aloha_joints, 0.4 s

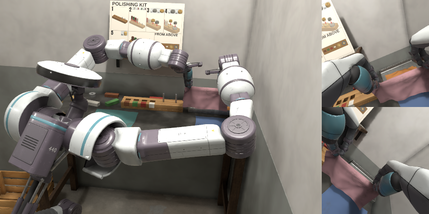R joints -23 112 85 97 88 -56 4, 861 -393 1003, 30 -5 -95, 86 44 24, 0, tips 23 66 149, 29 83 153, 6 75 154. L joints 159 3 -94 90 65 -98 113, 804 -217 1007, 31 -7 -95, -86 -45 -25, 0, tips 21 -49 153, 29 -64 154, 6 -60 154. Torso joints 166. Base. Camera -586 -866 1582, 78 46 -43, 52 -85 3
[2.776, 0.056, -1.638, 1.567, 1.134, -1.704, 1.968, 0.00, 0.021, -0.049, 0.153, 0.029, -0.064, 0.154, 0.006, -0.060, 0.154, -0.399, 1.962, 1.484, 1.700, 1.542, -0.982, 0.071, 0.00, 0.023, 0.066, 0.149, 0.029, 0.083, 0.153, 0.006, 0.075, 0.154, 0.166, 0.000, 0.000, 0.000]

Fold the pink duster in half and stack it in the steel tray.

[2.740, 0.011, -1.649, 1.447, 1.051, -1.657, 1.932, 0.00, 0.023, -0.070, 0.145, 0.029, -0.051, 0.149, 0.007, -0.055, 0.151, -0.434, 2.017, 1.483, 1.582, 1.551, -0.912, -0.004, 0.00, 0.023, 0.075, 0.145, 0.029, 0.076, 0.151, 0.006, 0.070, 0.152, 0.167, 0.000, 0.000, 0.000]
